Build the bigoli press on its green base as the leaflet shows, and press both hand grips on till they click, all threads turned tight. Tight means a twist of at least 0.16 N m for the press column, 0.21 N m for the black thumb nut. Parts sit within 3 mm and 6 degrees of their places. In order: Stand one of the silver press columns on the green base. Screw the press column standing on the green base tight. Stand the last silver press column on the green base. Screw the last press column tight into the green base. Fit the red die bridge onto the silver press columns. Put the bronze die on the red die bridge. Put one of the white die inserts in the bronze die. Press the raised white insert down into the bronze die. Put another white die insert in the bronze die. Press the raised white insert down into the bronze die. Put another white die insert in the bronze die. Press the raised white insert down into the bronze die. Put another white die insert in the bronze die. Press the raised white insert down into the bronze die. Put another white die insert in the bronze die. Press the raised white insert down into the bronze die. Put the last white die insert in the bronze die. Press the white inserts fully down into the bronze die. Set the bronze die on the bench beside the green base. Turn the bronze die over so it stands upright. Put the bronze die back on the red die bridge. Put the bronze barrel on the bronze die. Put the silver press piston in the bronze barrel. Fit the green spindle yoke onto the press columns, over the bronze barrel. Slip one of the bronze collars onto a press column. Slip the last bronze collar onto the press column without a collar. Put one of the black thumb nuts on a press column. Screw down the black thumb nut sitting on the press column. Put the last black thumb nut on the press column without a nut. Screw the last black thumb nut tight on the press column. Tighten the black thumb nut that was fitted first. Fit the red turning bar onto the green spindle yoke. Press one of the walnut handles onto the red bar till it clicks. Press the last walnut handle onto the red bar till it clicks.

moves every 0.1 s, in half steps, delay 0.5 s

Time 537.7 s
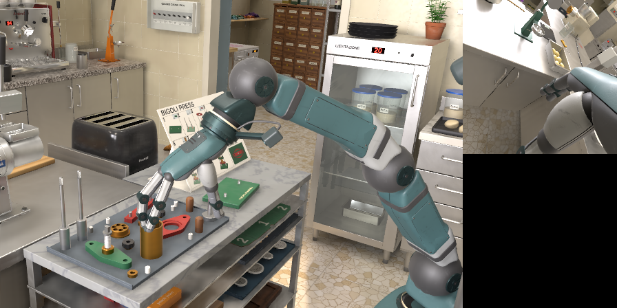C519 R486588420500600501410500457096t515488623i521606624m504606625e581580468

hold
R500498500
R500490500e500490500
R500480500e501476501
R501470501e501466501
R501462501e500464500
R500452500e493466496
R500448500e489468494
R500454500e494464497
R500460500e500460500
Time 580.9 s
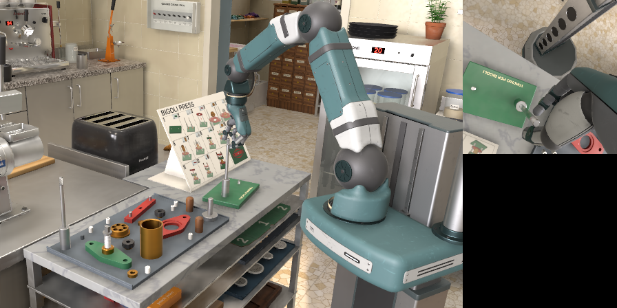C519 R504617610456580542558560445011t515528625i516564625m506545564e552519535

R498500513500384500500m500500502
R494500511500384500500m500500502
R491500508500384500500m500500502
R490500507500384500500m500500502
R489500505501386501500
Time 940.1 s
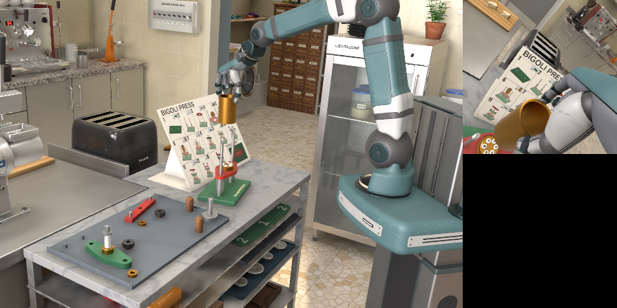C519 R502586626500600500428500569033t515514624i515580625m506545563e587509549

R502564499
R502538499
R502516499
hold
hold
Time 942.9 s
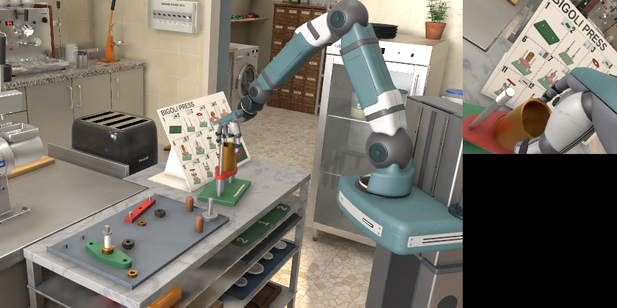C519 R504627629500600500429500571044t515506625i515588626m506544565e574517564

hold
R500484500
R499464496t500505500i500495500
R497446485500498500500t500511500i500489500
R493440470500494500500t500511500
R488456447500490500500t500510500i500489500
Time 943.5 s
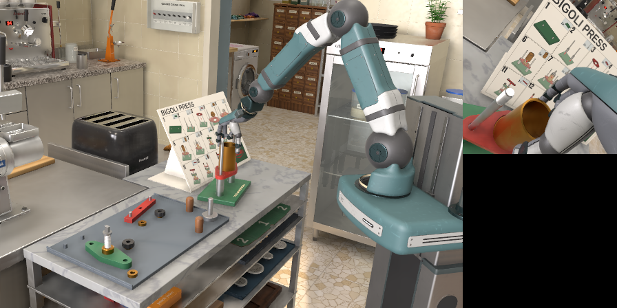C519 R504627629500600500429500571046t515505624i515588626m506543574e574517564

R484482425500486500500t500509500i500488500
R481504410500482500500t500509500i500494500
R479518404500480500500t500508500i500493500
R478524402499480498500t501503499i501493498
R477524401497480500500t500503500i500497500
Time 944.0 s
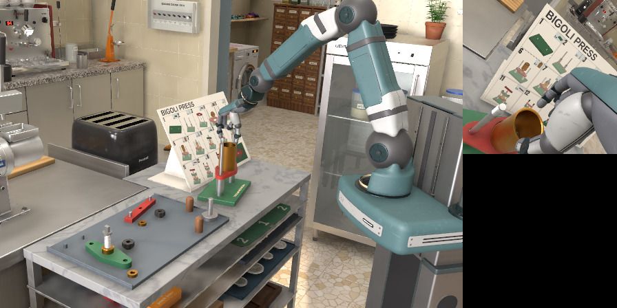C519 R503617626500600500428500569032t515514625i515579626m506544574e579513558

R477526401498480501500t501506499i501493499m500500499
R476530403500478500500t500502500i499501500m500500501
R479544411500480500500m500500501
R482560421498484501500m500500501
R486572443497488500500
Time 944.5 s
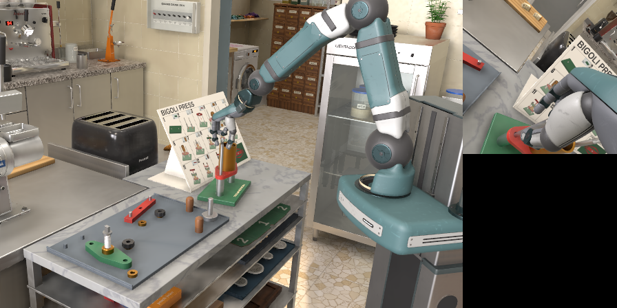C519 R499617603500600501417500557014t515526624i515567625m506544574e582510549

R491574467500492500500
R495560484
R500538493
R500518497
hold
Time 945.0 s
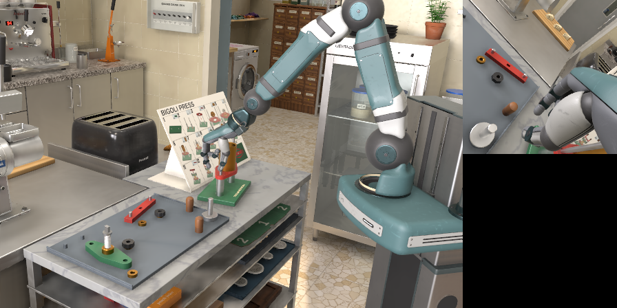C519 R494628579500600500409500540011t515528624i515565625m506544575e577511546

hold
hold
R500514500
R500530500
R499536498
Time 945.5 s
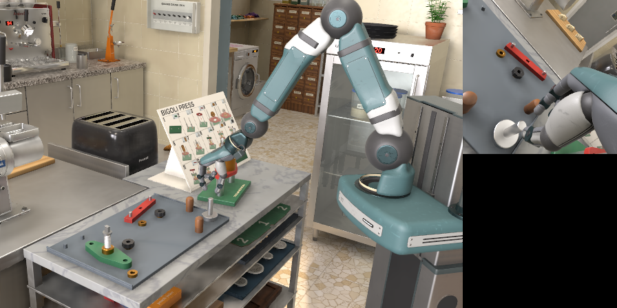C519 R493642575500600500407500537012t515528624i515566625m506544575e566516549

R500530497
R502518499
R500506500500500500500
hold
Rt499505500i500497500
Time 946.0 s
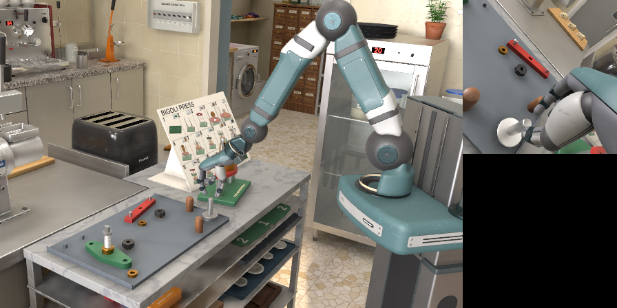C519 R493646575500600500407500537012t515528624i515566625m506544575e564518550

hold
Rt500504500i500497500
Rt500504500i500497500
Rt500499500i500497500
Ri500497500
R500500500i500496500
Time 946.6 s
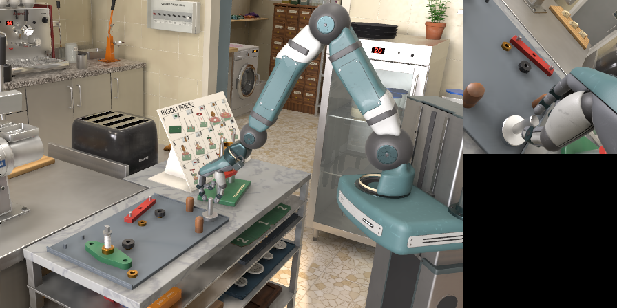C519 R493649574500600500407500537011t515529624i515565625m506544575e561520551

Rt500504499i500498499m500500499
Rt501510498i501493498m500500497
Rt502514496i502489496
Rm500500497
Rt501513496i502488496m500500497
Rt501513496m500500497
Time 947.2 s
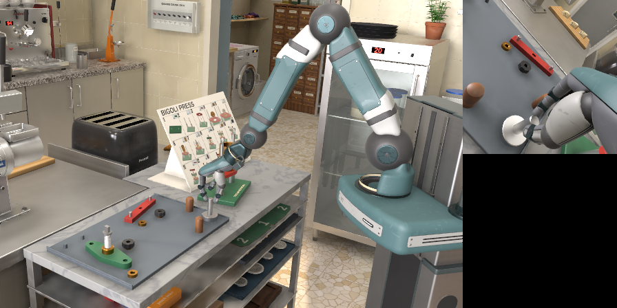C519 R493649574500600500407500537006t515531624i516560625m506544575e561520551

Ri502487496m500500497
Rt501514496m500500497
R500496500i502487495m500500497
R500480500m500500497
R500458500m500500497
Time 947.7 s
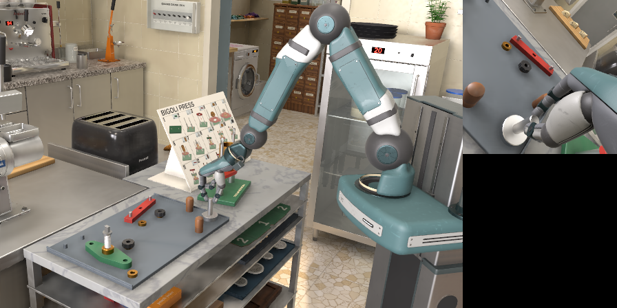C519 R493649574500600500407500537003t515534624i516559625m506544570e561520551

R500430500
R500406500t501515495m500501498
R500392500
R500390500
R501390502
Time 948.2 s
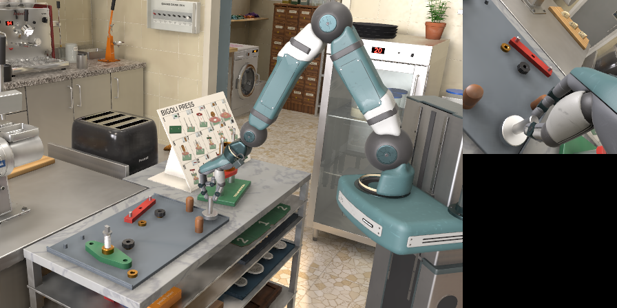C519 R493647574500600500407500537003t515534624i516559625m507544566e562519551

R501390504
R504394519500504500500
R510404540499510498500
R513426568499516498500
R516452590500520500500
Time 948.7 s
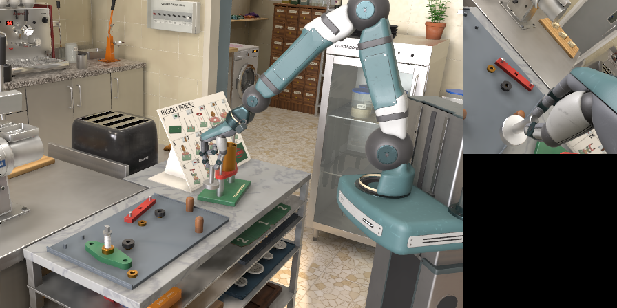C519 R493621574500600500407500537003t515534624i516559625m507545564e580510543

R521474603500524500500
R523486609500524500500
R525492611500524500500
R525494611503522500500
R525500611503520500500
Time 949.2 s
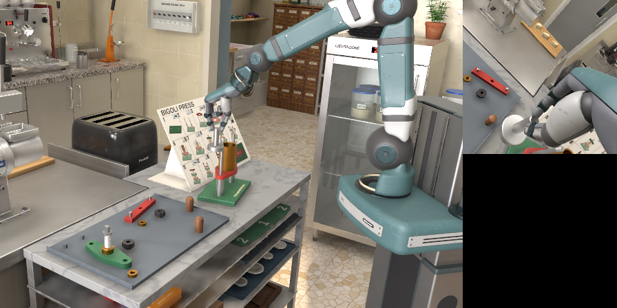C519 R495596585500600500411500545003t515534624i516559625m507545564e594507539

R524512604502520499500
R520536582500514500500
R515556554503510500500
R510556527
R504542509
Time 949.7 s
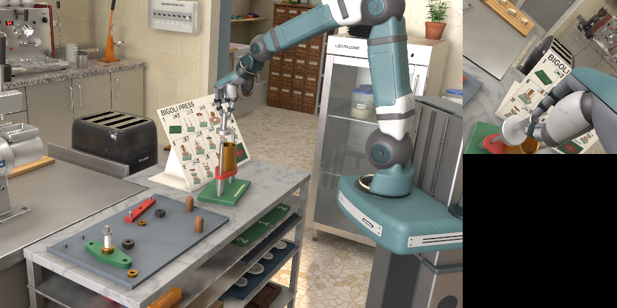C519 R501593613500600500423500564003t515534624i516559625m507545564e590508545

R502522503500500500500
hold
hold
hold
R501506502
